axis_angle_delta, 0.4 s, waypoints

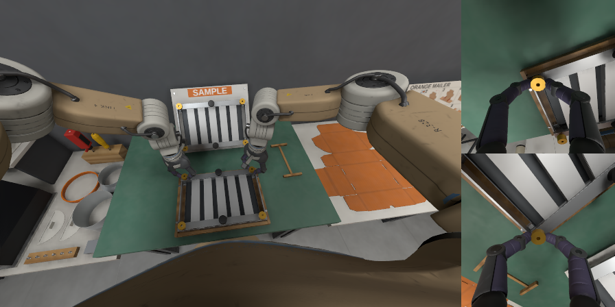R 397 -142 53, 0 0 -100, 71 70 0, 19, tips 0 -18 146, 0 18 146. L 401 134 54, 0 0 -100, -32 -95 0, 19, tips 0 18 146, 0 -18 146. Base. Camera 91 -10 606, 58 -8 -81, -14 -99 0

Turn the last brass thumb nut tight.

right position: 0.0 -0.1 0.0; rotation: 0.00 0.01 -1.00 48.6; gripper: 0.5; thumb: 0.0 1.7 -0.7; index: 0.0 -2.5 -1.1
left position: 0.0 0.0 0.1; rotation: 0.00 0.00 -1.00 48.6; gripper: 0.5; thumb: 0.0 -1.6 -0.7; index: 0.0 2.6 -1.1
base: 0.0 0.0 0.0
